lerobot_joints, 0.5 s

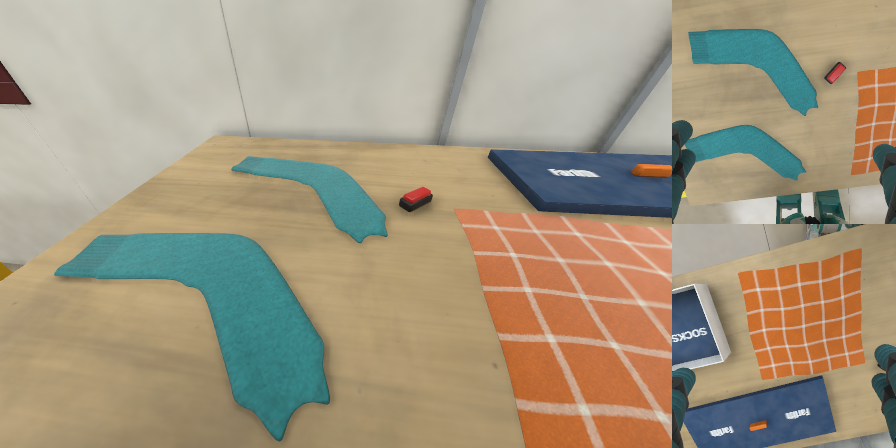R joints -16 143 36 92 138 -88 -65, 396 -318 398, 0 0 -100, 0 100 0, 126, tips 0 -75 146, 12 74 147, -12 74 147. L joints 113 45 -72 62 -75 108 -46, 539 143 384, 0 0 -100, 0 -100 0, 126, tips 0 75 145, 12 -74 147, -12 -74 147. Torso joints 483. Base. Head 18 39. Camera 191 27 249, 74 24 -63, 31 -95 0
{"right_j1.pos": -16.2, "right_j2.pos": 143.2, "right_j3.pos": 36.0, "right_j4.pos": 92.1, "right_j5.pos": 138.3, "right_j6.pos": -87.7, "right_j7.pos": -65.2, "right_grip.pos": 100, "right_thumb_x.pos": 0.0, "right_thumb_y.pos": -74.9, "right_thumb_z.pos": 145.6, "right_index_x.pos": 11.5, "right_index_y.pos": 73.6, "right_index_z.pos": 146.7, "right_middle_x.pos": -11.5, "right_middle_y.pos": 73.6, "right_middle_z.pos": 146.7, "left_j1.pos": 113.3, "left_j2.pos": 45.2, "left_j3.pos": -71.7, "left_j4.pos": 62.0, "left_j5.pos": -75.2, "left_j6.pos": 107.7, "left_j7.pos": -45.6, "left_grip.pos": 100, "left_thumb_x.pos": 0.0, "left_thumb_y.pos": 75.1, "left_thumb_z.pos": 145.4, "left_index_x.pos": 11.5, "left_index_y.pos": -74.0, "left_index_z.pos": 146.6, "left_middle_x.pos": -11.5, "left_middle_y.pos": -74.0, "left_middle_z.pos": 146.6, "t1.pos": 483.1, "forward.pos": 0.0, "left.pos": 0.0, "turn_left.pos": 0.0, "pan.pos": 17.8, "tilt.pos": 39.0}

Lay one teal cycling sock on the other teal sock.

{"right_j1.pos": -16.2, "right_j2.pos": 143.3, "right_j3.pos": 36.0, "right_j4.pos": 92.0, "right_j5.pos": 138.3, "right_j6.pos": -87.8, "right_j7.pos": -65.2, "right_grip.pos": 100, "right_thumb_x.pos": 0.0, "right_thumb_y.pos": -74.9, "right_thumb_z.pos": 145.6, "right_index_x.pos": 11.5, "right_index_y.pos": 73.6, "right_index_z.pos": 146.8, "right_middle_x.pos": -11.5, "right_middle_y.pos": 73.6, "right_middle_z.pos": 146.8, "left_j1.pos": 113.3, "left_j2.pos": 45.4, "left_j3.pos": -71.6, "left_j4.pos": 62.2, "left_j5.pos": -75.2, "left_j6.pos": 107.7, "left_j7.pos": -45.5, "left_grip.pos": 100, "left_thumb_x.pos": 0.0, "left_thumb_y.pos": 75.1, "left_thumb_z.pos": 145.4, "left_index_x.pos": 11.5, "left_index_y.pos": -74.0, "left_index_z.pos": 146.6, "left_middle_x.pos": -11.5, "left_middle_y.pos": -74.0, "left_middle_z.pos": 146.6, "t1.pos": 483.2, "forward.pos": 30.6, "left.pos": 13.5, "turn_left.pos": -4.2, "pan.pos": 17.8, "tilt.pos": 39.0}
